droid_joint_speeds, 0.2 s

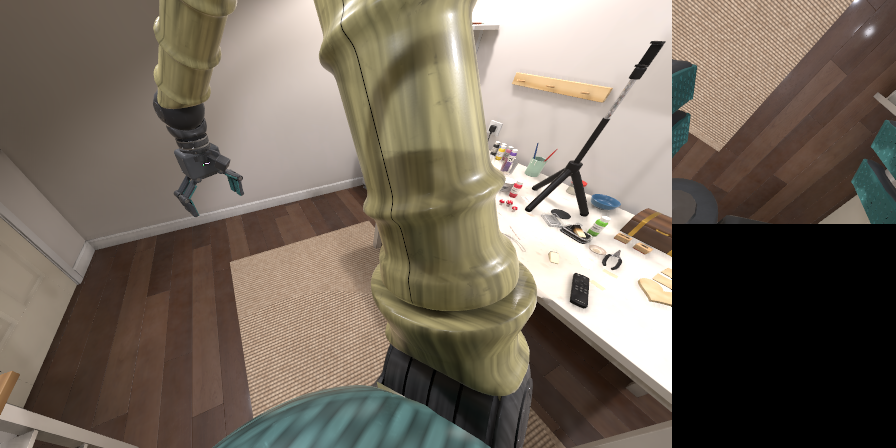R joints 157 5 1 109 -6 -49 3, 689 -251 292, 0 0 -100, 0 100 0, 112. Torso joints 577. Base. Head -49 40. Camera 106 -65 660, 51 -57 -65, -75 -66 0

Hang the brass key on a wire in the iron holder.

[0.00, 0.00, 0.00, 0.00, 0.00, 0.00, 0.00, 0.00, 0.000, 0.001, 0.000, 0.16, 0.00, 0.00]
